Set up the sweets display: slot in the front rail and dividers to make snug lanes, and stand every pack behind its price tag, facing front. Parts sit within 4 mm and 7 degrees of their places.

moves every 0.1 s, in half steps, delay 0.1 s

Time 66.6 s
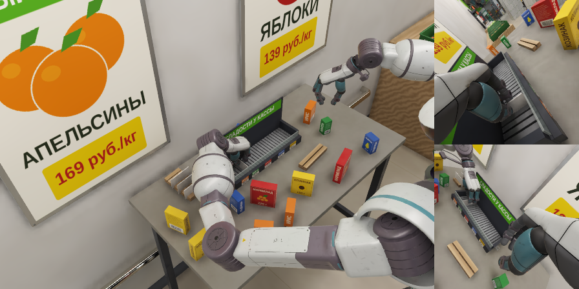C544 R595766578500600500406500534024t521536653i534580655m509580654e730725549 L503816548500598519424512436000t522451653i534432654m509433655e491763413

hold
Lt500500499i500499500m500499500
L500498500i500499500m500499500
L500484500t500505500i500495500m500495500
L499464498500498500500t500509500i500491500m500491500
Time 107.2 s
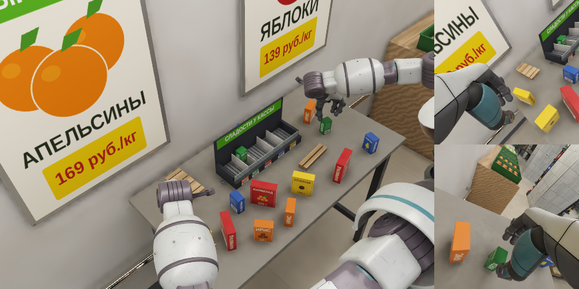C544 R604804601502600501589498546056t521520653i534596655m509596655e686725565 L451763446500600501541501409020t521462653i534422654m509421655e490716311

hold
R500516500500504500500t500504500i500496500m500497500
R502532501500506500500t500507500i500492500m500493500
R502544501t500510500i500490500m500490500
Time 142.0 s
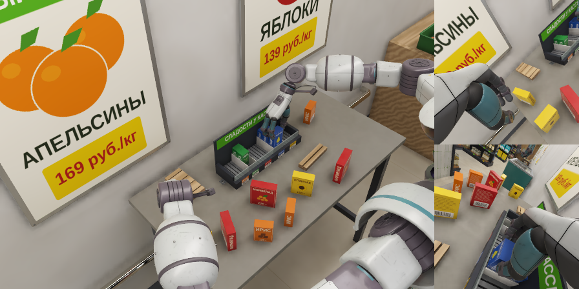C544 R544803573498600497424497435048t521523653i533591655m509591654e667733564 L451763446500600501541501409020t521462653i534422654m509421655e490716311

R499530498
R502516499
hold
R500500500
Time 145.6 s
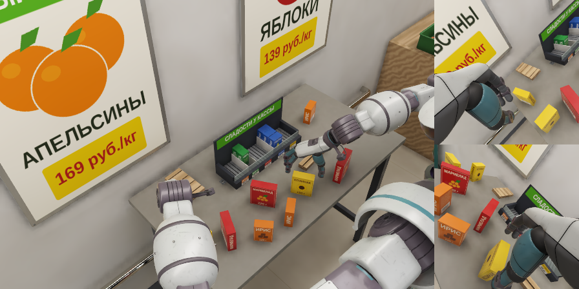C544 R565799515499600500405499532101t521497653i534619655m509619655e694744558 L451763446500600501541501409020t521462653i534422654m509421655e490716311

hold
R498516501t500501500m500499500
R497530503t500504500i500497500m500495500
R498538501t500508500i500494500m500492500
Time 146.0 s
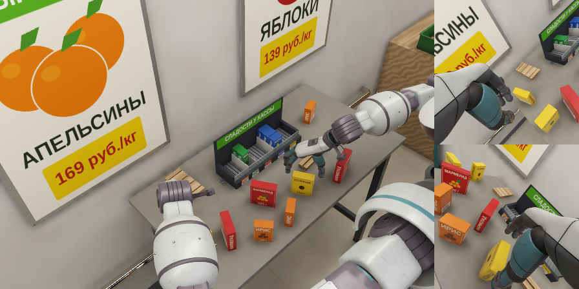C544 R565799515499600500405499531101t521497653i534619655m509619655e694744558 L451763446500600501541501409020t521462653i534422654m509421655e490716311

R498536501500502500500t500510500i500491500m500490500
R498526499t500510500i500491500m500489500
R500514500t500510500i500491500m500489500
Rt500497500i500491500m500500499
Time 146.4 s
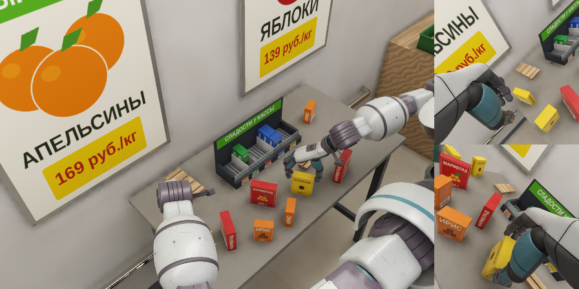C544 R565806515500600500405500532082t522507653i534610655m509608655e694748557 L451763446500600501541501409020t521462653i534422654m509421655e490716311

Rt500499500i500503500m500499500
Rt500506500i500502499m500497499
Rt500514500i499500500m500494500
Rt500516500i499495500m500493499
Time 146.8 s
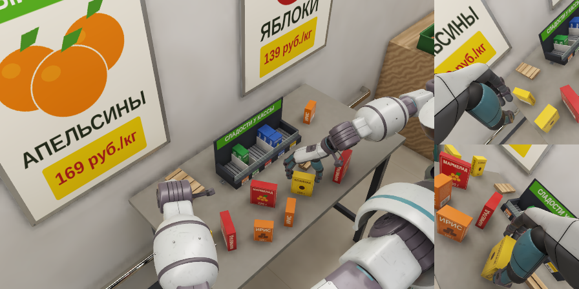C544 R565807515500600500405500532081t522506653i534608655m509606654e694748557 L451763446500600501541501409020t521462653i534422654m509421655e490716311

hold
Rt500514500i500494500m500491499
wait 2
R500486508500494500500
R500470525500486500500
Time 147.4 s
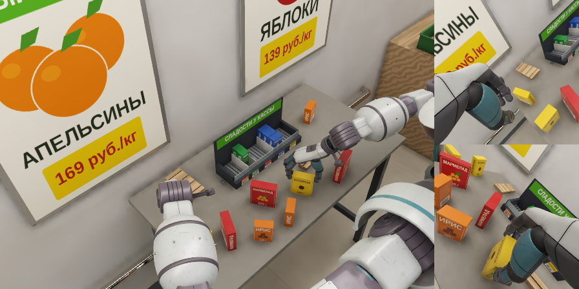C544 R565807515500600500405499532078t522508654i533607655m509606654e694748557 L451763446500600501541501409020t521462653i534422654m509421655e490716311

R500458562500470500500
R500456595498454499500
R502458612498446499500e538418514
R500464610498448499500e521426514
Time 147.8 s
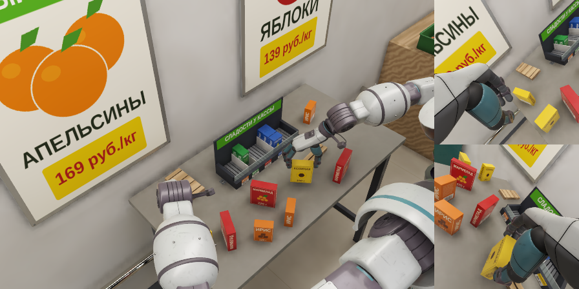C544 R565799529500600500400500508078t522508654i534607655m509606654e700738559 L451763446500600501541501409020t521462653i534422654m509421655e490716311

R499472605498450499500e505444512
R498472603498450501500e494464509
R500474603498450501500
R501474606498450499500
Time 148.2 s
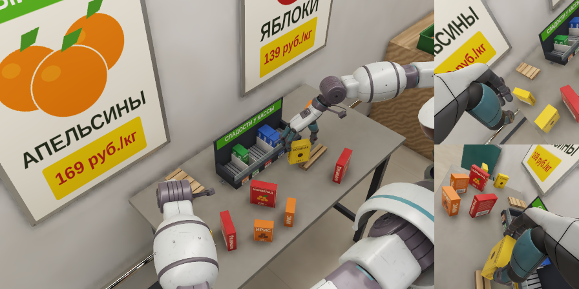C544 R565793550499600500404499473078t522508654i534607655m509606654e701727561 L451763446500600501541501409020t521462653i534422654m509421655e490716311

R501476616498446499500e448514509
R499480614498444499500
R500492587498456499500
R499502551501472498500
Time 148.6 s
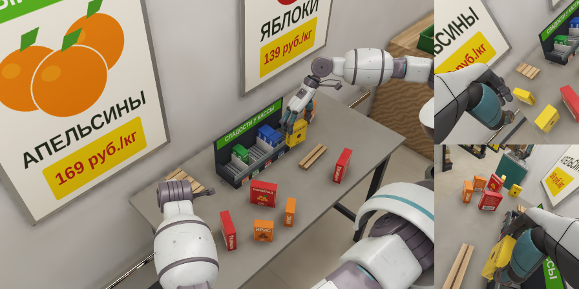C544 R565789572499600498420498440078t522508654i534607655m509606654e693728563 L451763446500600500541501409020t521462653i534422654m509421655e490716311

R500502523
hold
hold
hold
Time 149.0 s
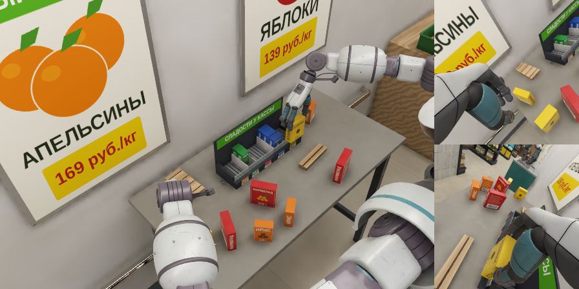C544 R565789576499600499425499434078t522508654i534607655m509606654e687729564 L451763446500600501541501409020t521462653i534422654m509421655e490716311

R487504517499500502500
R472504538499498504500
R451504560499498504500
R440502571497500503500e420506506
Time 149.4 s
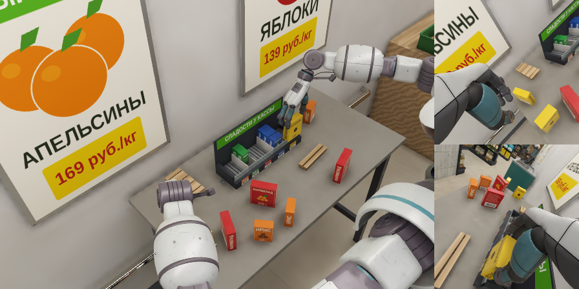C544 R562790581498600498426497433078t522508654i534607655m509606654e684730564 L451763446500600500541501409020t521462653i534422654m509421655e490716311

R448506565497500505500e427504504
R465510549497500505500e448508501
R486508529498500506500e476508498
R498506514
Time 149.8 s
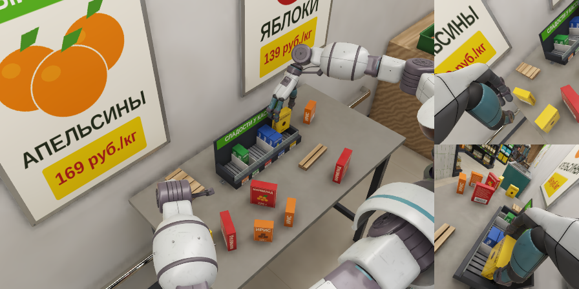C544 R552791593494600495426492433078t522508654i534607655m509606654e670732565 L450763446500600500541500409020t521462653i534422654m509421655e490716312

R502510501505502497500
R494520492508502492500
R490536489508500492500
R491542494
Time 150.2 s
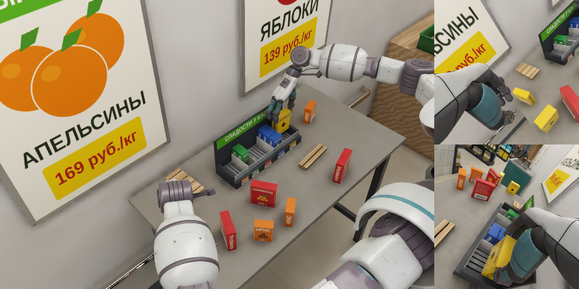C544 R552794593497600498425496434078t522508654i534607655m509606654e668733564 L451763446500600500541501409020t521462653i534422654m509421655e490716311

R497542497
R500530500
R501512502
hold
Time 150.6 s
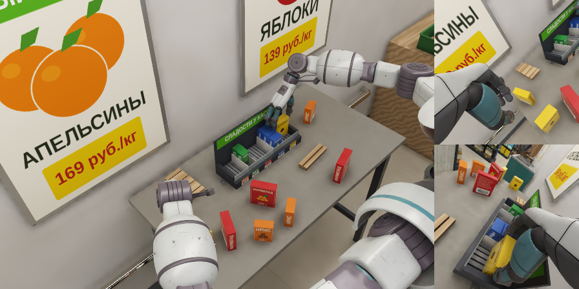C544 R551802593498600499425498433078t522508654i534607655m509606654e667736564 L451763446500600501541501409020t521462653i534422654m509421655e490716311

R501500498
hold
hold
Rt500507500i500498500m500495500 L499486498
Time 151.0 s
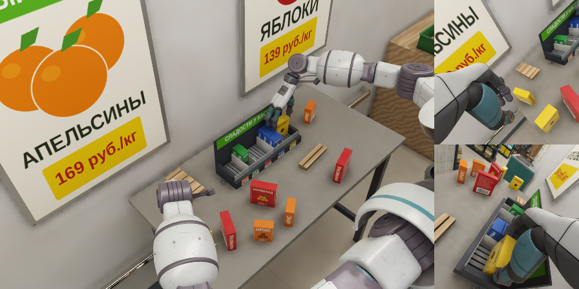C544 R551802592498600499425498433078t522508654i534607655m509606654e667736563 L451763446500600501541501409020t521462653i534422654m509421655e490716311

R500498500t501500500i500499500m500499500 L497472487500496500500
Rt500499500i500501500m500501500 L489466454500490500500
L482476417500482500500
Rt499500500i500501500m500501500 L473494388500476500500
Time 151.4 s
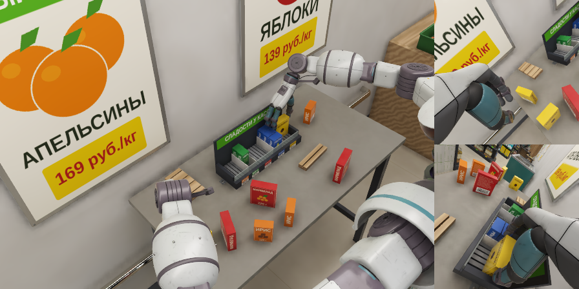C544 R551802593498600499425498433081t522506653i534608655m509608655e667736563 L449758441500600500545500411020t521462653i534422654m509421655e492711309

R502496499t500499500i500502500m500501500 L473512379501474498500e571360434
R501486498t500495500i500506500m500505500 L473522381501474498500e572378446
R495472495t500491500i500509500m500511500e501482504 L472522392500476500500e564404459
R478456472i500508500m500511500e498474506 L478518416500482500500
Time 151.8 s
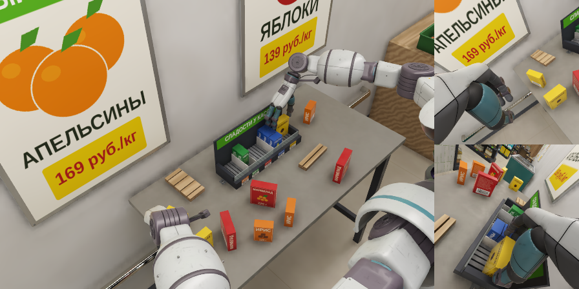C544 R551800592498600499425498433088t522503654i534612655m509611655e667736564 L444761417500600501560501420020t521462653i534422654m509421655e505685295

R460442440m500506500e492472506 L485510445500488500500
R444456405501498498500e483486504 L493508471
R432470389e473494501 L494504490500498500500
R425486381e463500499
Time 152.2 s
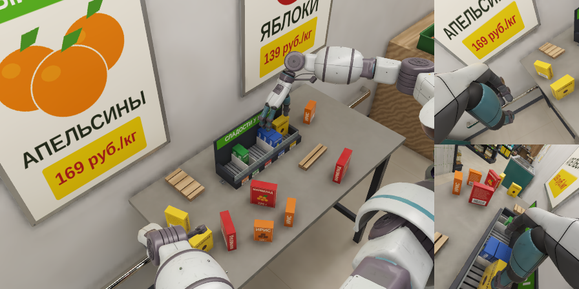C544 R543791579498600500426499433102t522497653i534618655m509619655e666731565 L441762407500600501566501425020t521462653i534422654m509421655e513675291

R428498380e457504497
R428500378498498499500e450506495
R428496380e444504494 L502498501
R428500378e438504490
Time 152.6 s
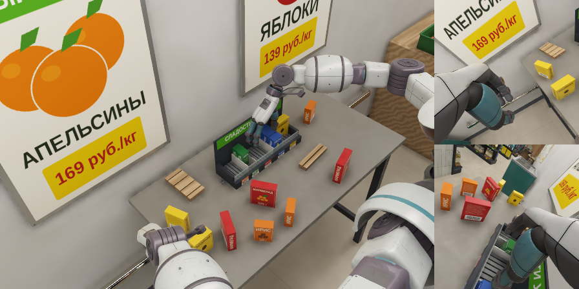C544 R528790554499600500426499433102t522497653i534618655m509619655e657732564 L441763407500600501566501425020t521462653i534422654m509421655e513675291

R428502378e435506487
R426500378499498502500e428504483
R428502378e423504480
R428500378e419502477
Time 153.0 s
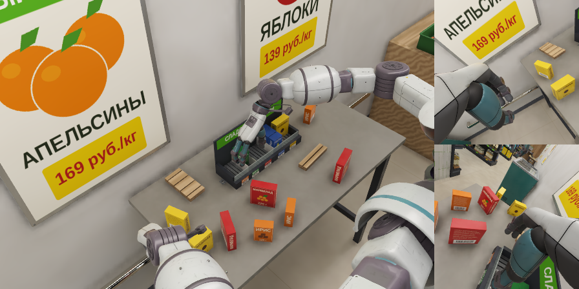C544 R513790530499600499427499432102t522497653i534618655m509619655e643732562 L441763407500600501566501425020t521462653i534422654m509421655e513675291

R428498380e416502474
R428500378499498502500e411502469
R428500378e411500462
R428500378500498500500e408500457
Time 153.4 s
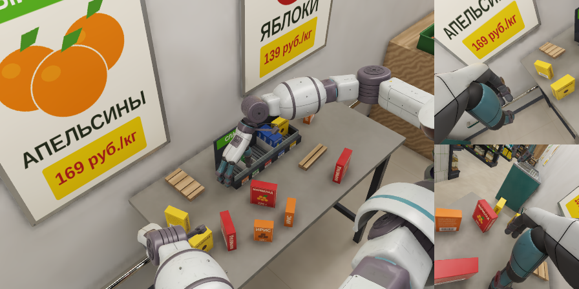C544 R499790505499600499427499431102t522497653i534618655m509619655e626732556 L441763407500600501566501425020t521462653i534422654m509421655e513675291

R428500378e405500451
R428502378e406502447
R428498380e408496441
R430504379499498502500e410500433
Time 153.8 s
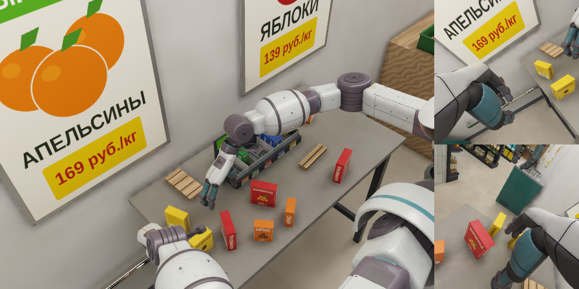C544 R482790478500600499428500431102t522497653i534618655m509619655e602732543 L441763407500600501566501425020t521462653i534422654m509421655e513675291

R430508379e411502427
R435518386e418508425
R441532400e430516428
R461540434
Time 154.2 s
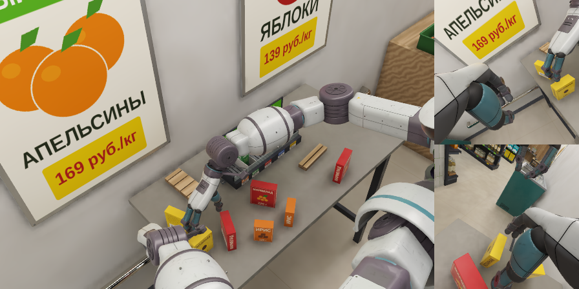C544 R469794455500600499428500430102t522497653i534618655m509619655e585733528 L441763407500600501566501425020t521462653i534422654m509421655e513675291

R481538468
R495526495
hold
hold
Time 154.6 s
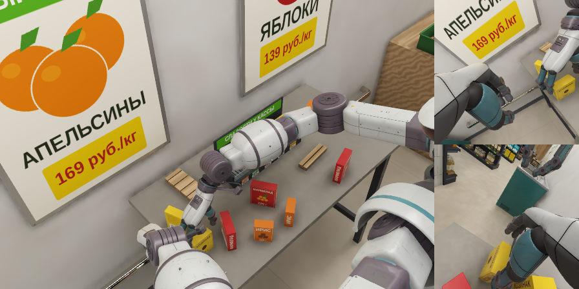C544 R466799450500600499428499430102t522497653i534618655m509619655e582736524 L441763407500600501566501425020t521462653i534422654m509421655e513675291

hold
hold
hold
R499514502m500499500
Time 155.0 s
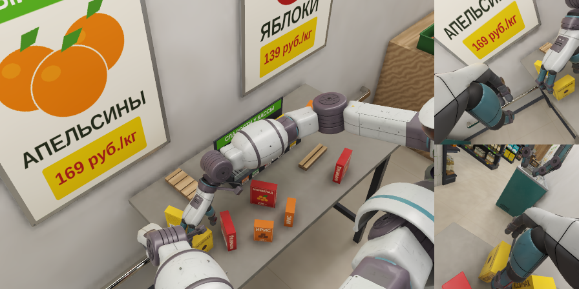C544 R466799450499600499428499430102t522497653i534618655m509619655e582736524 L441763407500600501566501425020t521462653i534422654m509421655e513675291

R497528503500502500500t500504500i500497500m500496500
R497538503t500508500i500493500m500492500
R498536501t500510500i500490500m500490500
R500526500t500510500i500490500m500489500
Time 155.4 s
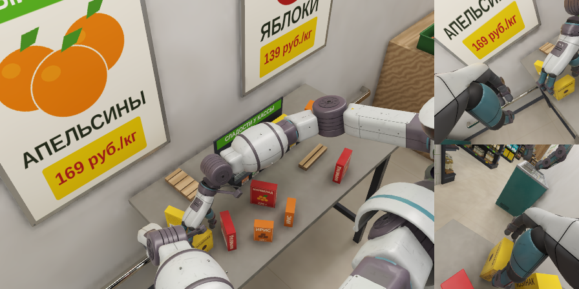C544 R466804451499600499428499431091t522503654i534613655m509614655e583739523 L441763407500600501566501425020t521462653i534422654m509421655e513675291

R500514500t500510500i500490500m500489500
Rt500497500i500496500m500489500
Rt500505500i500499500m500498499
Rt500515500i499497500m499496499
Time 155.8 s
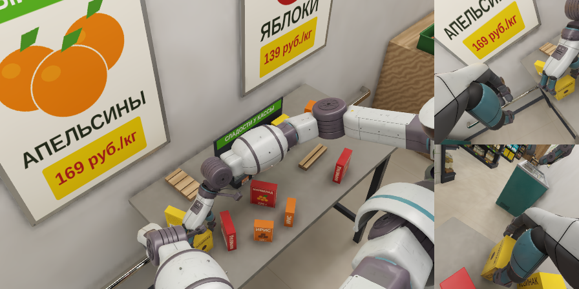C544 R466807451499600499428499431080t522504653i534605655m509604655e583741522 L441762407500600501566501425020t521462653i534422654m509421655e513675291

Rt501524499i499494499m499495498
Ri499493500m500493499
R500492500t501522499i500490500m500489499
R500476500t500521499i500489500
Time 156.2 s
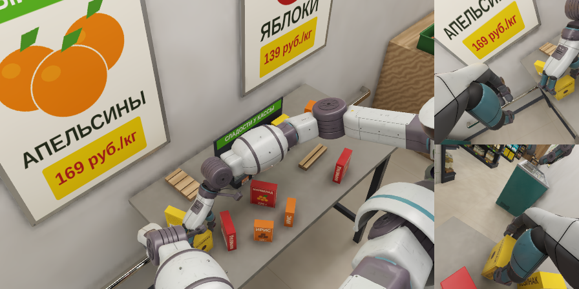C544 R466807451499600499428499431077t522509653i533607655m509606654e583741523 L441763407500600501566501425020t521462653i534422654m509421655e513675291

R498446499e495464511
R500412500e494446515
R503384503e495434519
R506370508e501430521
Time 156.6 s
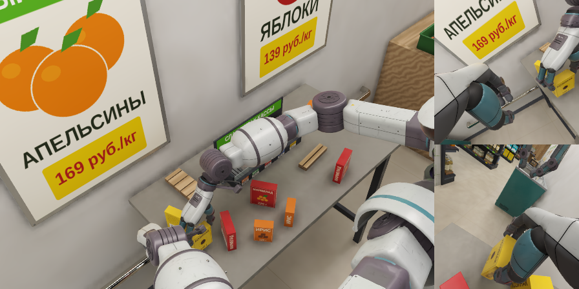C544 R466794451499600499428499431077t521509653i534606655m509606655e582735524 L441762407500600501566501425020t521462653i534422654m509421655e513675291

R525390529
R553434567
R578478599501502498500e584494582
R588496614e598500585
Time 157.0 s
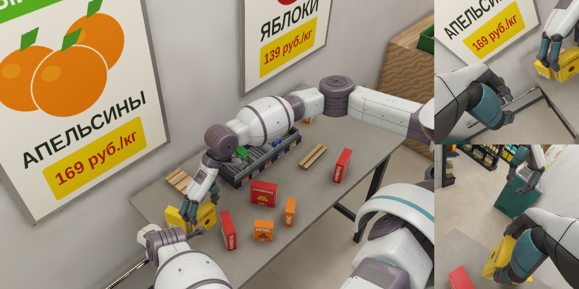C544 R473776459499600499428499431077t521509653i534606655m509606655e587724532 L441763406500600501566501425020t521462653i534422654m509421655e513675291

R588496614e602500578
R587500611e606504569
R588502608e606506561
R587502609499502498500e608504555
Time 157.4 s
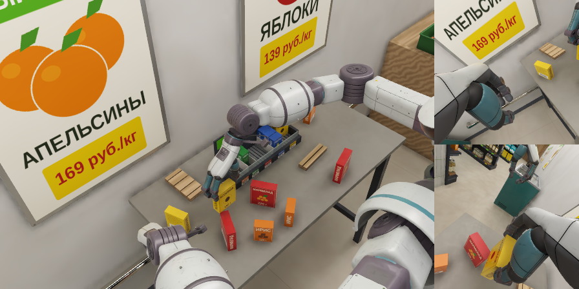C544 R490775482498600500427499432077t521509653i534606655m509606655e607724548 L441762407500600501566501425020t521462653i534422654m509421655e513675291

R587504609e609504551
R586504613e608504545
R589502612e606504538
R589500612e608500530
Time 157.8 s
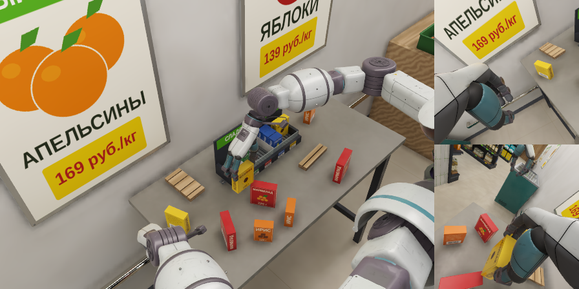C544 R508776504498600499426498432077t521509653i534606655m509606655e629725559 L441763407500600501566501425020t521462653i534422654m509421655e513675291

R587502609501502498500e605500525
R587502609e602500520
R587504609e599500515
R587502611e594498510
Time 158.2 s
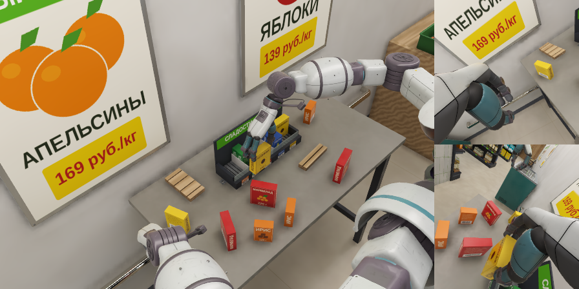C544 R525776526498600499426498433077t521509653i534606655m509606655e651726564 L441763407500600501566501425020t521462653i534422654m509421655e513675291

R587498611e589496507
R589502610e586496504
R587502609501502498500e582494501
R587500611e575492497
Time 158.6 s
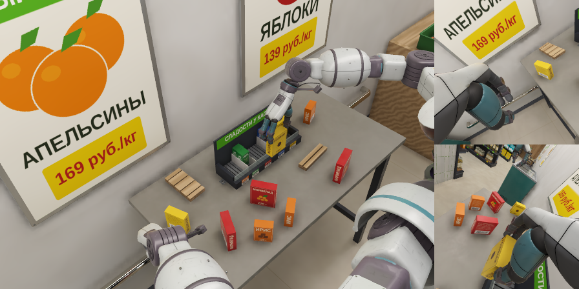C544 R545776550498600499426498433077t521509653i534606655m509606655e674725566 L441763407500600501566501425020t521462653i534422654m509421655e513675291

R587500611e569494495
R587502609e562494493
R573522591e547502494
R548554562e529514493
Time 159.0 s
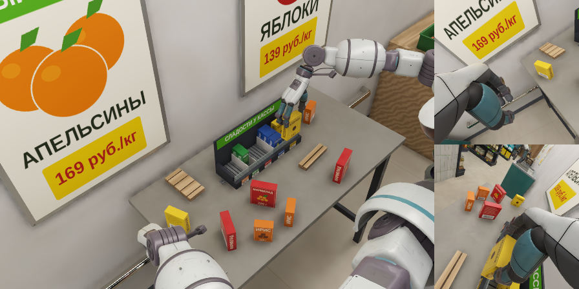C544 R562776572498600499425498434077t521509653i534606655m509606655e687724565 L441762407500600501566501425020t521462653i534422654m509421655e513675291

R525576531t502521498e510526494
R507564512e501522496
R499534504
R499516498
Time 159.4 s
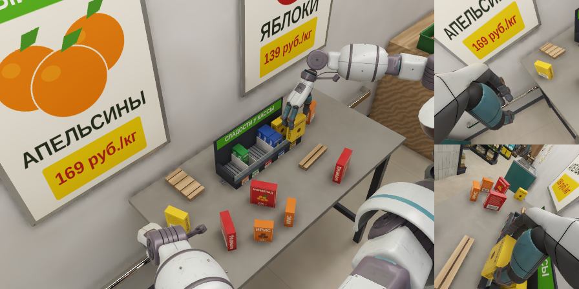C544 R565788576499600499425499434077t522509653i534606655m509606655e688728564 L441762407500600501566501425020t521462653i534422654m509421655e513675291

hold
hold
hold
R484502521498500501500
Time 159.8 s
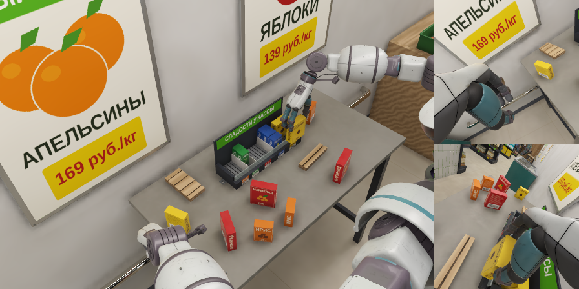C544 R565789576499600500425499434077t522509653i534606655m509606655e688729564 L441762407500600501566501425020t521462653i534422654m509421655e513675291

R471502540497500505500
R462502552496498507500
R465504547496498507500
R477508531497500505500
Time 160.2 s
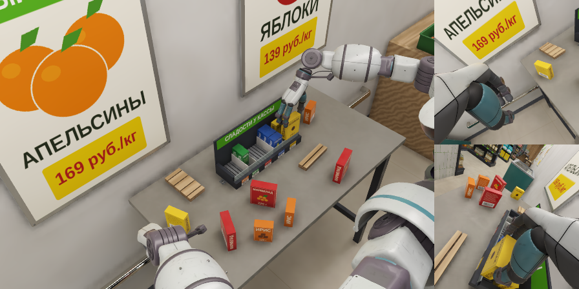C544 R560790583496600497426495433077t522509653i534606655m509606655e682731564 L441763407500600501566501425020t521462653i534422654m509421655e513675291

R494510515497500503500
R505508503
R508506502
R501514498505500497500e499494502
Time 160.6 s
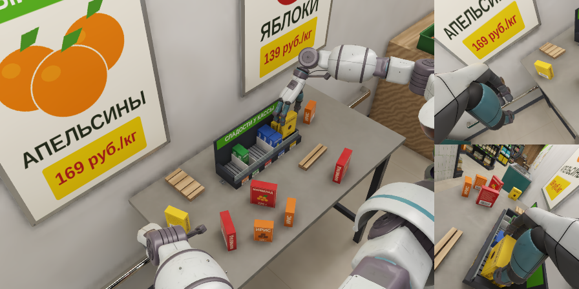C544 R558792586494600495426492433077t522509653i534606655m509606655e678733564 L441763407500600501566501425020t521462653i534422654m509421655e513675291

R489526493510500494500
R485538494511500497500
R487544501512500503500
R488534515509500504500t500521499m500489498
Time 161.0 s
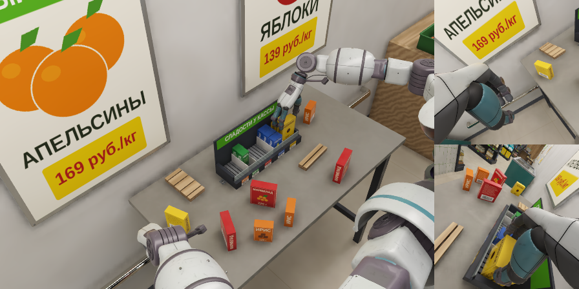C544 R556798586496600501426497433077t522509653i534606655m509606655e677733564 L441763407500600501566501425020t521462653i534422654m509421655e513675291

R481516524507500506500
R479504524
R486508515
R492504506
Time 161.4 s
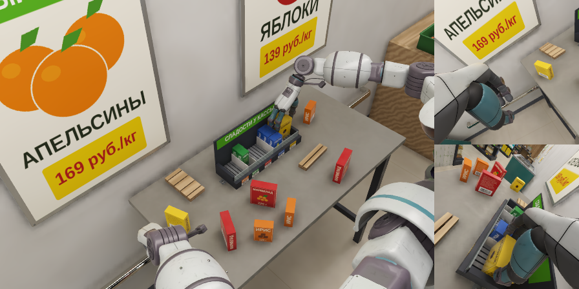C544 R553801590493600504426498433077t522509653i534606655m509606655e674736564 L441762407500600501566501425020t521462653i534422654m509421655e513675291

hold
hold
hold
hold
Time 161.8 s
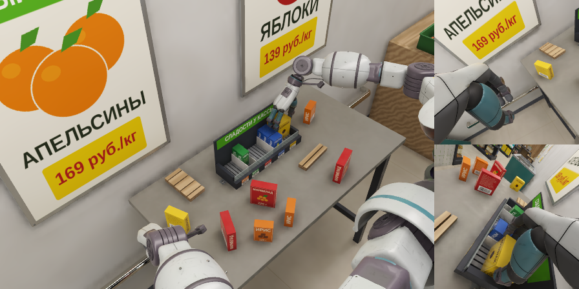C544 R553802590493600504426498433077t522509653i534606655m510606655e673736563 L441763407500600501566501425020t521462653i534422654m509421655e513675291

Rt500516500i499492500m500492499 L500492508500498500500t500502500i500497500m500498499
Rt500505500i500497500m500497500 L499486520500496500500t500506500i500494500m500495499
Rt500499500i500501500m500501500 L501498552500492500500t500509500i500491500m500492500
L501520583500488500500t500511500i500490500m500490500
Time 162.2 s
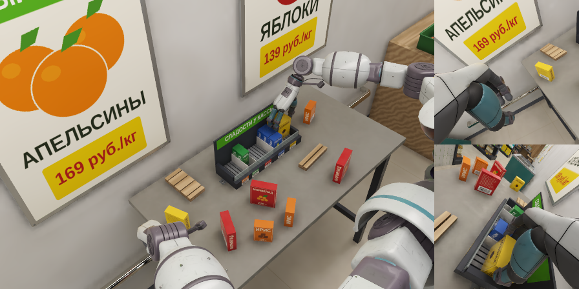C544 R553802590493600504426498433078t522507653i534606655m510606655e673736563 L441761409500600501567501426027t521466653i534418654m509418654e512676292

Ri500501500m500501500 L501544606500486500500t500511500i500489500m500489500
R498498501t500501500i500501500m500501500 L500554612499484502500t500511500i500489500m500489500
R502486501500502500500t500498500i500503500m500503500 L502560612499484502500t500511500i500489500m500489500
R510470501498506499500t500494500i500507500m500507500e517480505 L504560613501484504500t500512500i500489500m500489500
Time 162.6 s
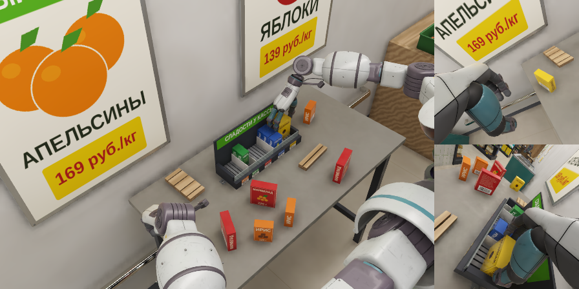C544 R553802591493600505426498433082t522506653i534608655m510608655e673736564 L442769430500600501574500433054t521479653i534405654m509404654e499697301

R541446502498522499500t499491500i500509500m500509500e561466503 L504560613501484504500t500512500i500489500m500489500
R578430504496540499500t499494500i500506500m499506500e610456498 L505562615501484504500t500512500i500489500m500489500e457648611
R610424508496556499500t499498500e652448486 L507564617499484502500t501511500i500489500m500489500e467632620
R628430508496566499500t500501500 L509566616499484504500t501511500i500489500m500489500
